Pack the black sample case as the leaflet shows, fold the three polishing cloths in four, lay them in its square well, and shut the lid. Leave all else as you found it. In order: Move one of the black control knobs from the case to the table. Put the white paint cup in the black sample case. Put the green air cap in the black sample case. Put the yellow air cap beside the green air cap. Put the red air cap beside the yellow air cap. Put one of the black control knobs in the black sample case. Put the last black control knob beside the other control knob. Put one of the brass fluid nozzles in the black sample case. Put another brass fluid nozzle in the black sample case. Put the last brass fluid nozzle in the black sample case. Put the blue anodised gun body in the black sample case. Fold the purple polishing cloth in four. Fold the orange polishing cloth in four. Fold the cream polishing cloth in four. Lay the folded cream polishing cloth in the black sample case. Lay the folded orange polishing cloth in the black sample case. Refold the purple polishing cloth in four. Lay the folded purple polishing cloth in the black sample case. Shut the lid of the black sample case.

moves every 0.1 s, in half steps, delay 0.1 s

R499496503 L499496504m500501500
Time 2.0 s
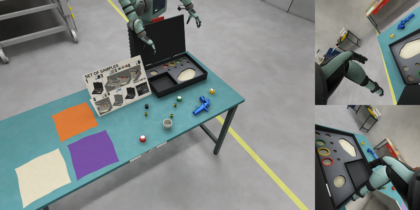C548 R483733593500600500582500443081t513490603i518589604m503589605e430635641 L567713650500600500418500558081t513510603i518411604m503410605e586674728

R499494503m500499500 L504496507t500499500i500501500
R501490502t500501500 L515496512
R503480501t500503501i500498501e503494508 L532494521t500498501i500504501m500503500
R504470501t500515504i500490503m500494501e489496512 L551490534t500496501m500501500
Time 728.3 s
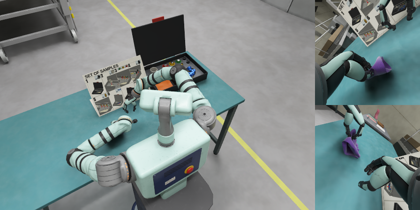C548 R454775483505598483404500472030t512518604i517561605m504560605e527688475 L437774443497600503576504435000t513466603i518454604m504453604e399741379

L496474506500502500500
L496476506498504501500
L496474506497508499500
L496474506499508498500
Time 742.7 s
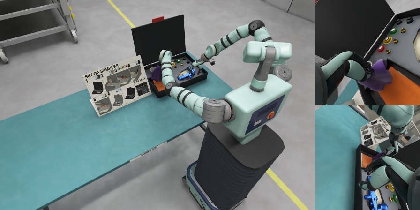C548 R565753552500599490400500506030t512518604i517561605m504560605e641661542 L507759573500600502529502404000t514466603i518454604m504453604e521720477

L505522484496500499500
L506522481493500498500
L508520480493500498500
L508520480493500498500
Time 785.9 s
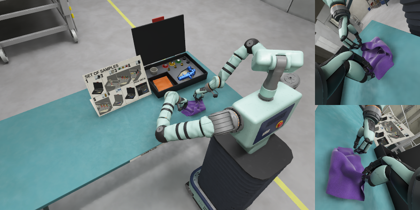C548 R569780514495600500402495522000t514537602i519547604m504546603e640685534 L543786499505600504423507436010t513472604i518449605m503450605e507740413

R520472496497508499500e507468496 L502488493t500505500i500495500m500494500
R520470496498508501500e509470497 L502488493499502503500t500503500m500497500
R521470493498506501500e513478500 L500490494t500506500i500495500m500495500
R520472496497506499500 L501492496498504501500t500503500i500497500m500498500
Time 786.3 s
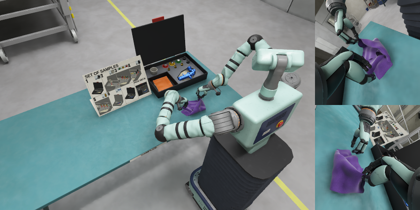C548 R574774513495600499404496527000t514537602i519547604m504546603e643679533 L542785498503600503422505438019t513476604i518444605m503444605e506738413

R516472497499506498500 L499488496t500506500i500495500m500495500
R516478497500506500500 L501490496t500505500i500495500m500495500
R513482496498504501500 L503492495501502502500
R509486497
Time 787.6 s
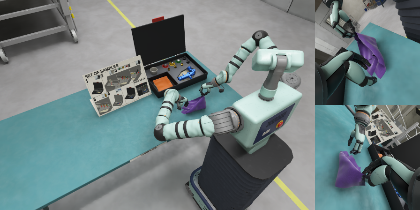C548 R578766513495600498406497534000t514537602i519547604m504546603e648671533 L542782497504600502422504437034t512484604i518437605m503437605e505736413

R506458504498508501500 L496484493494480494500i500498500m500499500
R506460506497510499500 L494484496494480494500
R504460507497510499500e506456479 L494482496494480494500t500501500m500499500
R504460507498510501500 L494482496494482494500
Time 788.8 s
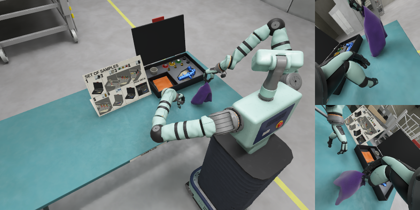C548 R580740519494600494415499552000t514537602i519547604m504545603e657647521 L538772495524597493458503409043t513488604i518433605m503433605e501729406

R508460516498506501500e519482487 L499482503494480489500t500502500m500498500
R508460516498506501500e524490496 L499482503494480487500i500499500
R508460516500508500500e525496500 L499482503496482487500t500502500i500498500
R508460516500508500500e526500502 L499482503496482487500
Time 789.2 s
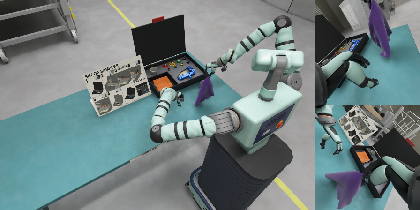C548 R581732523494600493418499557000t514537602i519547604m504545603e661642518 L538768495534594493473503404046t513490604i518432605m503431605e500727405

R508462516497508499500e527502504 L499480503494480489500t500502500i500498500m500498500
R508462516497508499500 L499480503494480489500
R508464516498506501500 L501482502496482487500
R506468513498504501500 L505482503497482486500
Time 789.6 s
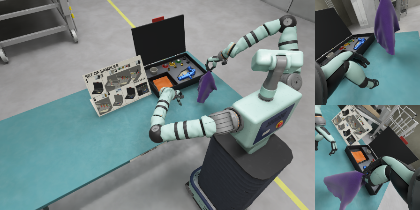C548 R582724526494600492421500561000t514537602i519547604m504545603e668642518 L537765496543590495486501401049t513492604i518430605m503430605e499725404

R506472511498504501500 L506482506501482485500
R508476510501504502500 L507484508502484487500
R508478510501504502500 L509484508502484487500
R506478511498504501500 L509484510503482484500
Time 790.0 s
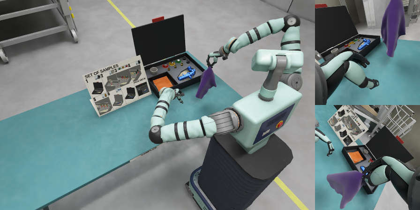C548 R583718529493599491423500564000t514537602i519547604m504545603e671641517 L538761498553585501500501400050t513492604i518429605m503429605e499725402

R506476511498504501500 L509484510503482484500
R508476510501504502500 L509484508501484485500
R508476510501504502500 L509484508502484487500
R508478510498504501500 L509484508504482486500
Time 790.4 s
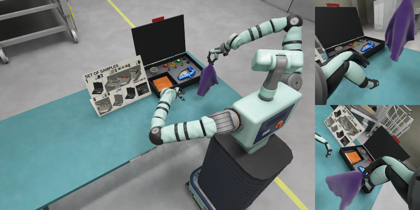C548 R584713532492599491425500566000t514537602i519547604m504545603e674640516 L540758500562578510514502401050t513492604i518429605m503429605e500726401

R508478510498504501500 L509484508503482484500
R505480509 L509486508502486487500
R504482507500502500500 L508486506501488489500
R506486504 L508488504501490491500
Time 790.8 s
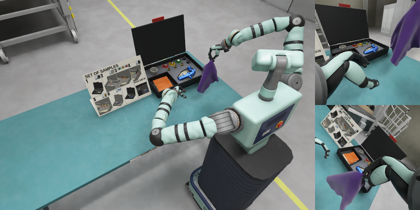C548 R585709535491599490427500568000t514537602i519547604m504545603e676641516 L542755503569570520528501404050t513492604i518429605m503429605e500727400

R504490501501502502500 L505492503501494496500
hold
R502498499
R502498499
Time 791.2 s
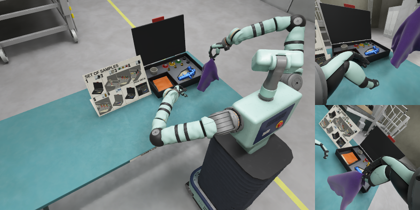C548 R585707536490599491428500569000t514537602i519547604m504545603e677640516 L542753504570567524533500405050t513492604i518429605m503429605e500727400

hold
hold
hold
hold
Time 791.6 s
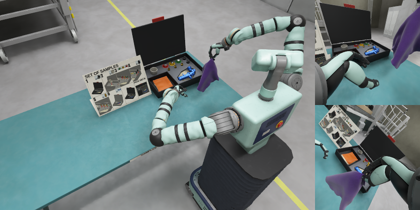C548 R585707536490599491428500569000t514537602i519547604m504545603e677640516 L542753504570567524533500405050t513492604i518429605m503429605e500727400

hold
hold
hold
hold
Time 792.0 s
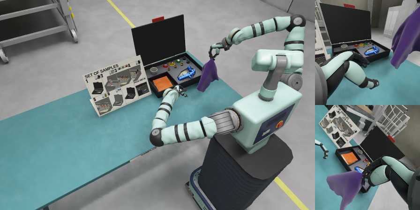C548 R585707536490599491428500569000t514537602i519547604m504545603e677640516 L542753504570567524532500405050t513492604i518429605m503429605e500727400

hold
hold
hold
R502496499500486500500 L505498503501498497500
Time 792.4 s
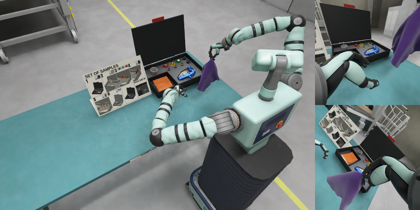C548 R585707536490599491428500569000t514537602i519547604m504545603e677640516 L542753504570567524532500405050t513492604i518429605m503429605e500727400

R502496499500472500500 L508498504
R503498501502470499500 L508498506501498497500
R503498501503470501500 L508498506501496497500
R503496497501468502500 L508500506503496497500
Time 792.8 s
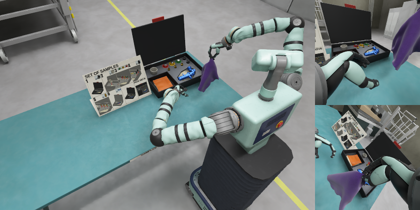C548 R585707536493599490418500557000t514537602i519547604m504545603e679645520 L543753505571565525534500406050t513492604i518429605m503429605e501728400

R503496497500468500500 L508498504503498497500
R502498499502468499500 L508498504501498497500
R501498497503468501500e502526518 L508498506501498496500
R501498497501468502500 L506500506501498496500
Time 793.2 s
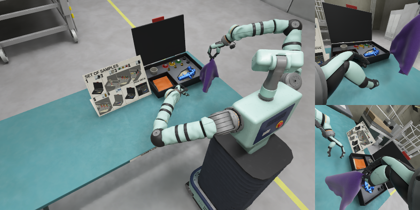C548 R585707536496599490405499532000t513537602i519547604m504545603e682651525 L545754507572563528536500407050t513492604i518429605m503429605e501730401

R501498497500468500500 L506500504501496497500
R502498499502468499500 L508498504503496497500
R502498499502468499500 L508498506
R501496497500468500500 L508498506501498497500
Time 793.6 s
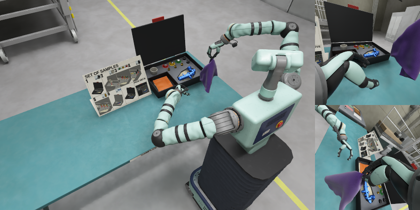C548 R585707536498599490400499507000t513537602i519547604m504545603e682657529 L546754508574560531538501408050t513492604i518429605m503429605e502733402

R501496497501468502500 L508498504501496496500
R501498497503468501500 L508498504
R501498497502470499500 L508498504501498497500
R501498497500470500500e480530517 L506498504503496497500
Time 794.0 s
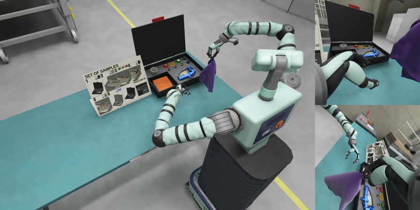C548 R585707536501600491402499482000t513537602i519547604m504546603e680663532 L547754510574559532540500408050t513492604i518429605m503429605e503735403

R501498497500468500500 L506500506503496495500
R501498497502468499500e476534516 L508500506
R501498497502468499500e474540517 L508500504501498497500
R501498497503468501500 L508498504501496497500
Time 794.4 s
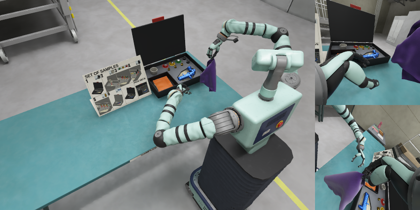C548 R585707536503600492409499459000t513537602i519547604m504546603e676669536 L549754511575556535542500409050t513492604i518429605m503429605e504737404

R501498497502470499500e474532511 L508498504501496497500
R501496497502474499500 L508498504503498497500
R501496497500478500500e477528508 L506498504
R501498497500482500500 L505496503501498497500
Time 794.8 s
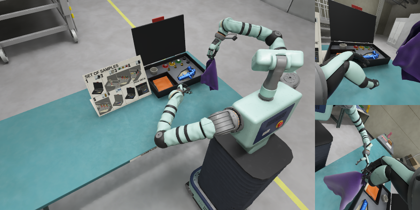C548 R585707536504600494420500440000t513537602i519547604m504546603e670676538 L550755513576554537544501410050t513492604i518429605m503429605e506740405

R501498497502488499500e484514503
hold
hold
hold
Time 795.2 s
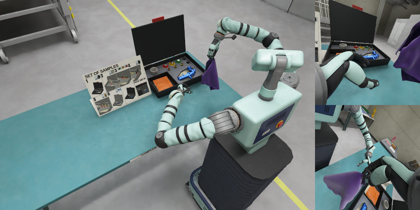C548 R585707536505600495425500434000t513537602i519546604m504546603e668679539 L550755513576553538545500411050t513492604i518429605m503429605e506740405

hold
R502498499
L502498499
hold
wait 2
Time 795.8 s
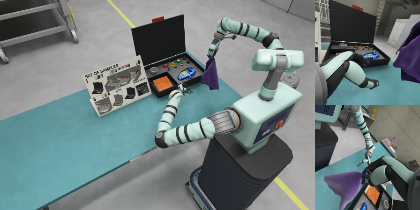C548 R585707536505600495425501434000t513537602i519546604m504546603e667679539 L550755513576553538545500411050t513492604i518429605m503429605e506740405

hold
hold
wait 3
L509492510499514498500t500499500i500501500m500501500
L516486524499526496500t500498500m501500500e488472546
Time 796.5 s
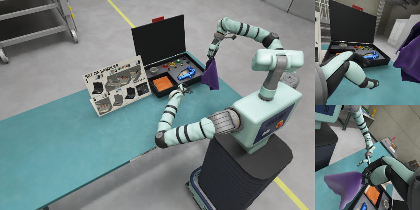C548 R585707536505600495425501434000t513537602i519546604m504546603e667679539 L550755513577553537543500410050t513492604i518429605m503429605e506740405

L514484531501528496500m500502500
L514482529501528496500i500502500m500502500
L515482527501528496500t500495500i500503500
L520482527501530496500t500498500i500502500m500502500
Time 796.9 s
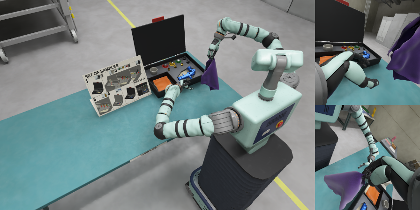C548 R585707536505600495425501434000t513537602i519546604m504546603e667679539 L554752520585550519522499403047t513490604i518431605m503431605e505736415

L520484527501530496500t500495500i500503500
L521486525501528496500t500501500i500501500m501500500
L522488522501526496500t500501500m500501500
L526490521501526496500t500501500m500501500
